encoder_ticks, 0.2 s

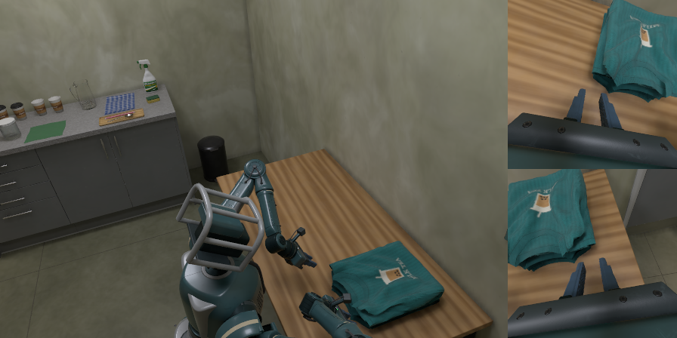R joints 121 40 -128 143 -133 71 -68, 406 -149 922, 66 1 -75, 2 -100 0, 26. L joints 119 36 -124 143 -130 75 118, 398 133 925, 66 1 -75, 3 -100 2, 26. Torso joints 327. Base. Camera -36 -831 2095, 21 80 -56, 95 -31 -10
3422,2505,594,3673,537,2861,1270,26,3407,2454,632,3675,567,2906,3388,26,327,0,0,2048

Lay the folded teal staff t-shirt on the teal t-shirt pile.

3493,2560,607,3678,687,2823,1169,26,3479,2510,642,3685,706,2860,3299,26,326,0,0,2048
